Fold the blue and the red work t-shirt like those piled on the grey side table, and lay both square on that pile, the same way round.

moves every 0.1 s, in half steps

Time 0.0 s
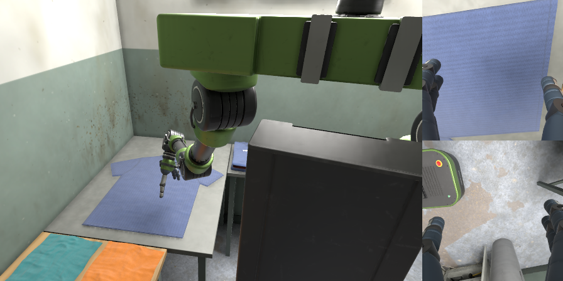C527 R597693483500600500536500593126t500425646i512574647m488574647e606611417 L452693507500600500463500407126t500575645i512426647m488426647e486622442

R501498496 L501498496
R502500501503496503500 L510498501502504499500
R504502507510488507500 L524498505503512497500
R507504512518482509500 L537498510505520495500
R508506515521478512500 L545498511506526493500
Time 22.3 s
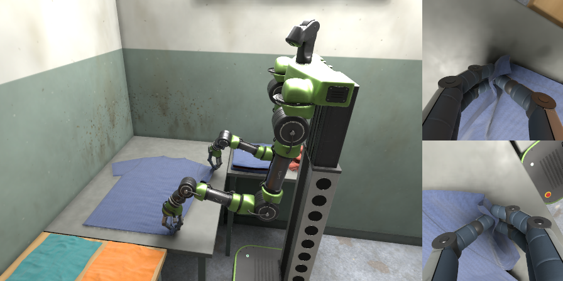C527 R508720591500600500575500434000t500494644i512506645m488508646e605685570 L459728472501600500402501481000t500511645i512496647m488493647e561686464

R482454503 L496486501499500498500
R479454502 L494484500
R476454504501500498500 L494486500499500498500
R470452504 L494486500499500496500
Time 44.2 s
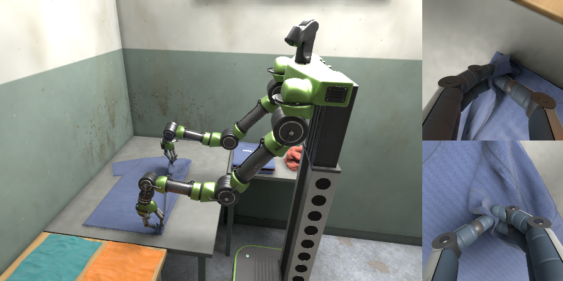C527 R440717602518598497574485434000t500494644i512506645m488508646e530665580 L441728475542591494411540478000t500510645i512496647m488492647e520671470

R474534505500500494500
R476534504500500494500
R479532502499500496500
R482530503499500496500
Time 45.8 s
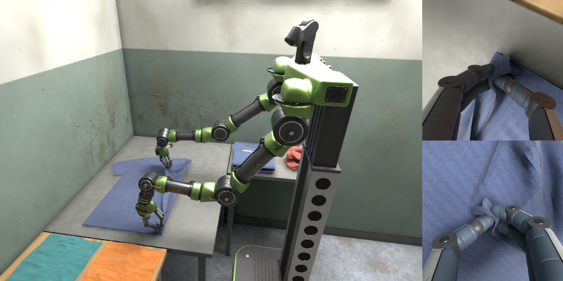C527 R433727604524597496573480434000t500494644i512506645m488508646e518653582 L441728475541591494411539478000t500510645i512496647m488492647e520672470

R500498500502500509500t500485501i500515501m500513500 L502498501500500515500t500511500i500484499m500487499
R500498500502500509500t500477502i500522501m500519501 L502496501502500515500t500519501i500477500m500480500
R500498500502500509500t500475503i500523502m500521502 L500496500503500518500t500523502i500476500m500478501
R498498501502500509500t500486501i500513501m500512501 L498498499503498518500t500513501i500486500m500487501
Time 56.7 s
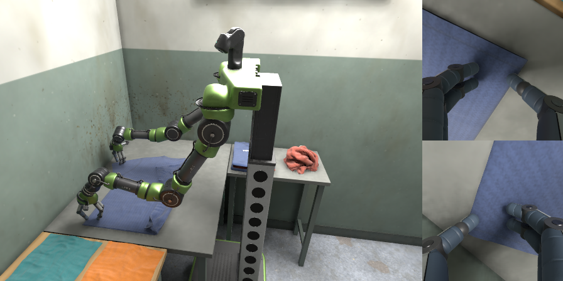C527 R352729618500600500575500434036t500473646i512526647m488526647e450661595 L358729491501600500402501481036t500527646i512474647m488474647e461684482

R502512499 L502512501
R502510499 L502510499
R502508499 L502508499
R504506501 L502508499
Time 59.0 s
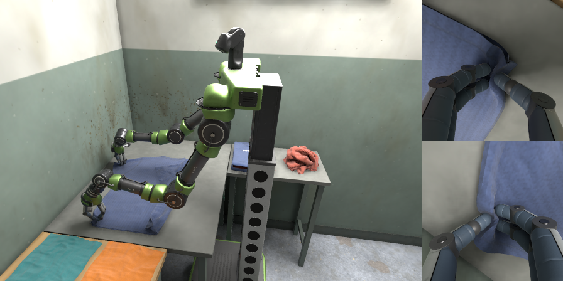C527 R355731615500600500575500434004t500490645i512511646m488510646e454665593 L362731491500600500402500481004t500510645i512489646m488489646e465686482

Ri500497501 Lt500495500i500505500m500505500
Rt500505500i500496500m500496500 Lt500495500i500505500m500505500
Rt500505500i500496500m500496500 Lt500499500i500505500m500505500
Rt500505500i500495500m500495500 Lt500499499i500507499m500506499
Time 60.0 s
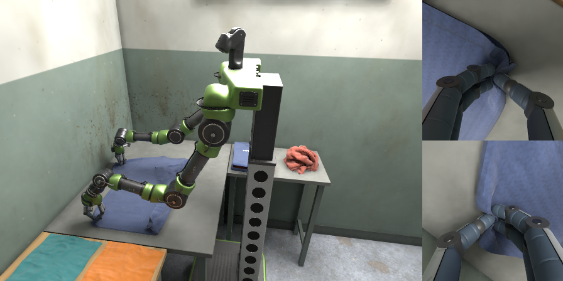C527 R355731615500600500575500434000t500495646i512506647m488506647e454665593 L362731491500600500402500481000t500510646i512495647m488494647e465686482

Rt500532478 Lt500467479
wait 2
R504496501 L502500501500500500500
R504486499 L504496501
R504478499 L504492501
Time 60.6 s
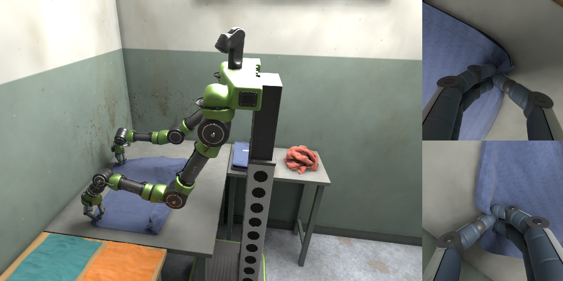C527 R355730615500600500575500434000t500495646i512506647m488506647e454665593 L362730491500600500402500481000t500508645i512495647m488495647e465686482

R506470500 L504490499t500469480
R508468500 L504488499m500524486
R511466499 L505488497
R513466499 L506488500499500502500
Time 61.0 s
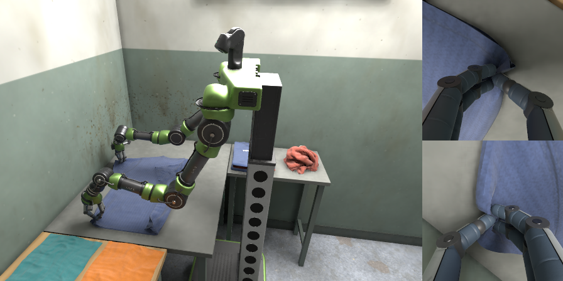C527 R356725615500600500575500434000t500495646i512506647m488506647e455666593 L363729491500600500402500481000t500508645i512496647m488496647e465686482

R513464499501498502500 L506490500
R515464498 L506490500501500502500
R518464497 L507488498501500502500
R522462496499500502500 L509486498
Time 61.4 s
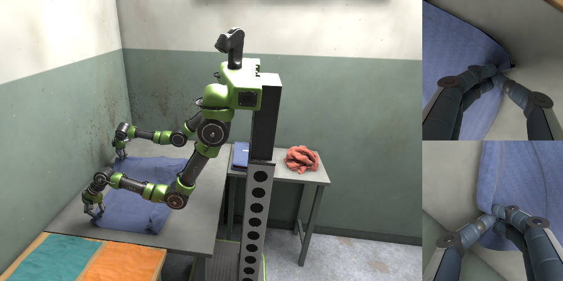C527 R358720615499600500575501434000t500495646i512506647m488506647e458669593 L364727491499600500402499481000t500508645i512496647m488496647e466687482

R524460496 L511486497501500504500
R528460496499500504500 L511486497
R532460497501500504500 L513486497501500504500
R537460496 L515488498501500504500
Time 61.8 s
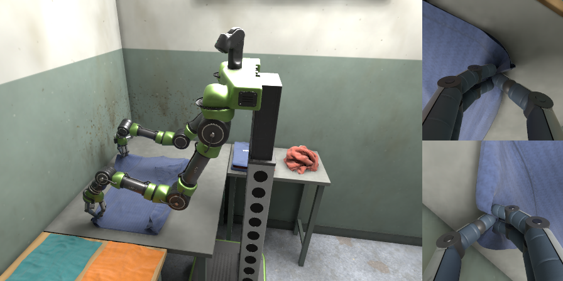C527 R362714614497600500575502434000t500495646i512506647m488506647e461672592 L365726491497600501402497481000t500508645i512496647m488496647e468688481

R541460495501500504500 L517488499501500504500
R545460494501500504500 L518488497500500506500
R550462493501500504500 L518486497500500506500
R552462492501500504500 L520488495500500506500
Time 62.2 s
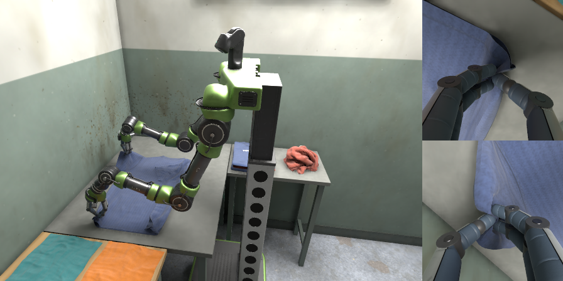C527 R369708613494600501575505434000t500495646i512506647m488506647e467677592 L367724490494600501402494481000t500508645i512496647m488496647e471689481

R557464491500500506500 L522486496500500506500
R560466492500500506500 L524488496502500509500
R560470492500500506500 L524490496502500509500
R547478495501500504500 L518492497
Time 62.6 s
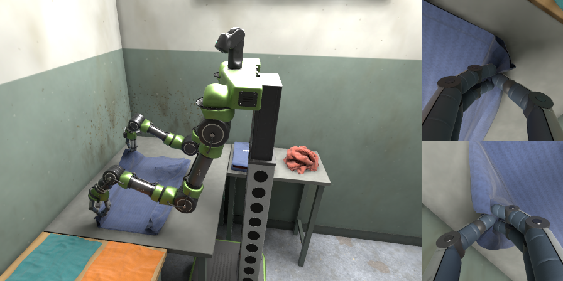C527 R377703612491600501575508434000t500495646i512506647m488506647e474682591 L371722490490599502402490481000t500508645i512496647m488496647e476691480

R528486496
hold
hold
hold
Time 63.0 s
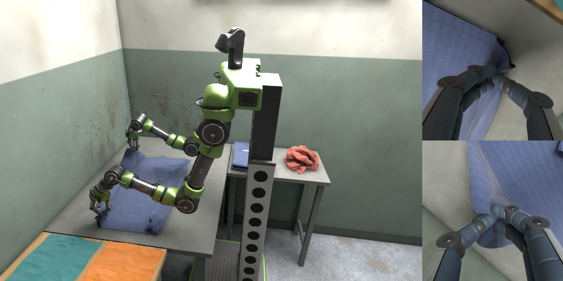C527 R379702612490600501575508434000t500495646i512506647m488506647e477683590 L371722490489599502402490481000t500508645i512496647m488496647e477691480

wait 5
L502498501
hold
hold
hold
R524492496501500502500 L511496499499500504500
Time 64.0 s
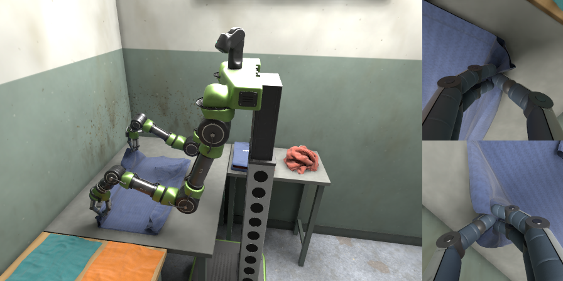C527 R379702612490600501575508434000t500495646i512506647m488506647e477683590 L371722490489599502402490481000t500508645i512496647m488496647e477691480

R545486494500500506500 L518494497500500506500
R565482491502500509500 L526492495502500509500
R574480490502500509500 L529492494502500509500
R578484489502500509500 L531492494501500511500
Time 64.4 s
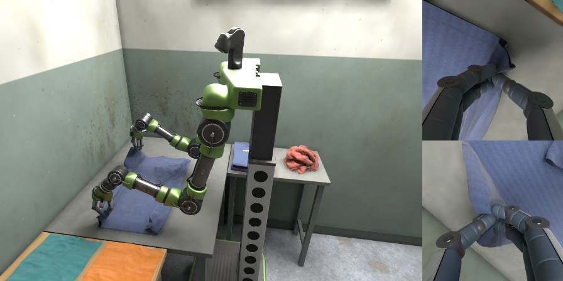C527 R387700610486599502575512434000t500495646i512506647m488506647e484687589 L374721489485599502403486481000t500508645i512496647m488496647e482693479

R578488489502500509500 L528494496501500511500
R578492489502500509500 L528496496501500511500
R578496489500500508500 L528498496502500509500
R578500489500500508500 L531498494502500509500
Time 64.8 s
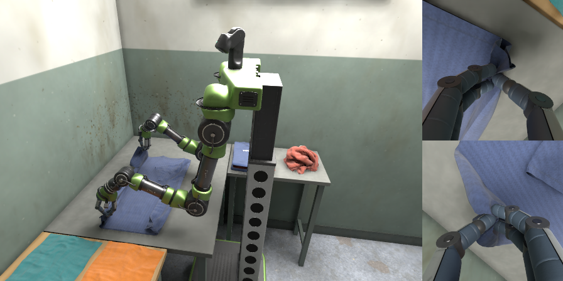C527 R399698609481598503574516435000t500495646i512506647m488506647e495691588 L378720488480598503404481481000t500508645i512496647m488496647e488694478

R578502489500500506500 L531498494502500509500
R576506490502500507500 L531500494501500511500
R574510490502500507500 L528500496501500511500
R572516489502500509500 L526504495502500509500
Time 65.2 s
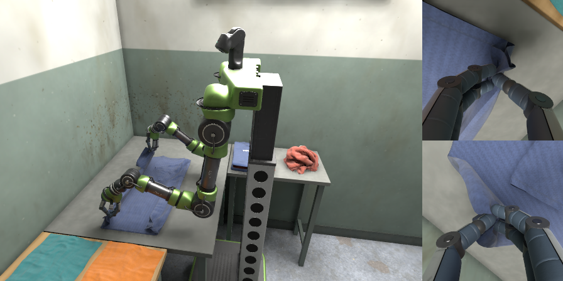C527 R410699607477597504573520435000t500495646i512506647m488506647e508694586 L383720488475597504405476481000t500508645i512496647m488496646e495695477

R569518490502500509500 L524504494502500509500
R565522491 L524504494502500509500
R562524493500500506500 L524504496502500509500
R558526492500500506500 L522506496500500508500
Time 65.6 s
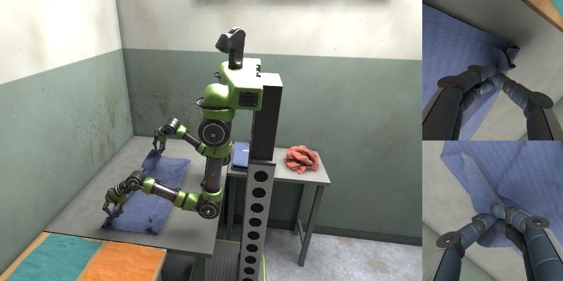C527 R420702605474596504572523435000t500495646i512506647m488506647e522696585 L386721487471595505406472481000t500508645i512496647m488496646e501696476

R554528492500500506500 L522508496500500506500
R550530491500500506500 L519508497500500506500
R546532492 L519508497500500506500
R543534494501500504500 L515508498
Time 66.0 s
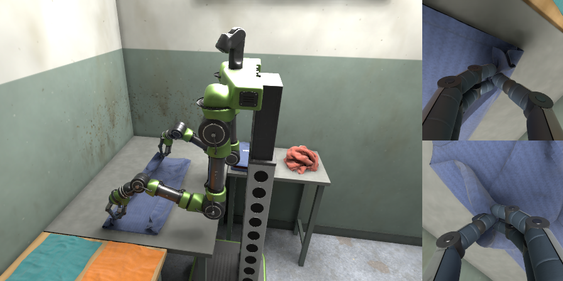C527 R428707604470595505572525435000t500495646i512506647m488506647e535695584 L389722486467594505407469481000t500508645i512496647m488496646e507696476

R539534494501500504500 L515508498501500504500
R535534495501500504500 L513508497501500504500
R530534496 L511508497501500504500
R526534497501500502500 L511508497501500504500
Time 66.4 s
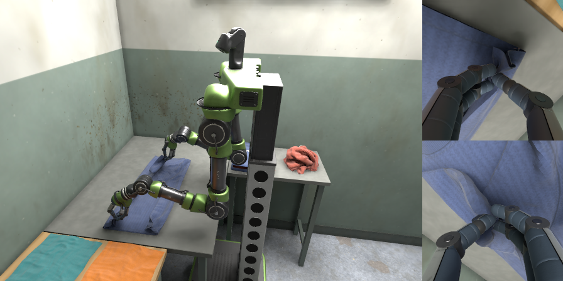C527 R433712603468595505571527435000t500495646i512506647m488506647e545693583 L391724486465594505408467481000t500508645i512496647m488496646e510695475

R522534496 L509510498
R519534497501500502500 L509510498
R517532499 L507508498501500502500
R515532498499500502500 L506508500
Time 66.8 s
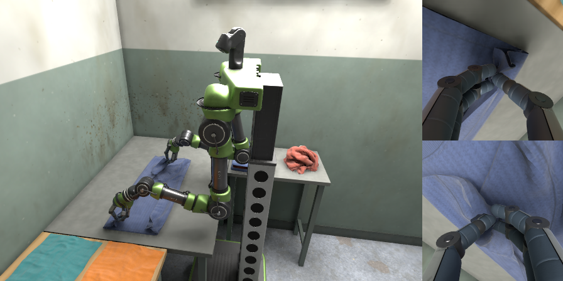C527 R436718603467594506571528435000t500495646i512506647m488506647e550692583 L392725486464593506408466481000t500508645i512496647m488496646e512695475

R511530499499500502500 L504508499
R509528498 L504508499
R508528500 L504508499
R504524499
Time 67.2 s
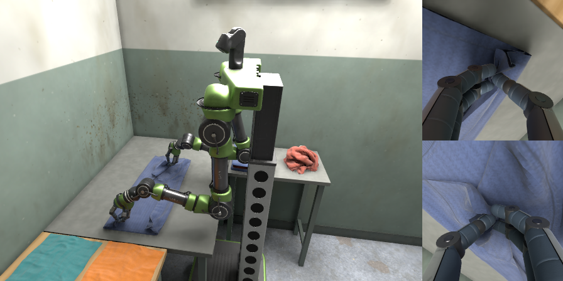C527 R438723603467594505570529435000t500495646i512506647m488506647e553691583 L392727486463593506408465480000t500508645i512496647m488496646e513695475

R504522499 L502506499
R502516499
hold
hold
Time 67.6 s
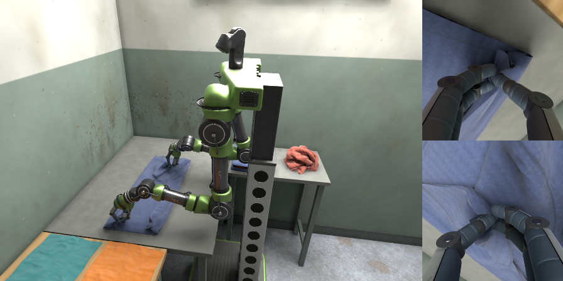C527 R438726602467594505570529435000t500495646i512506647m488506647e554690583 L392728486463593506408465480000t500508645i512496647m488496646e513695475

R502500501
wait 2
R502498499499500502500 L506498500499498502500
R504498499 L509498498
R507498498501502504500 L515500498501498504500
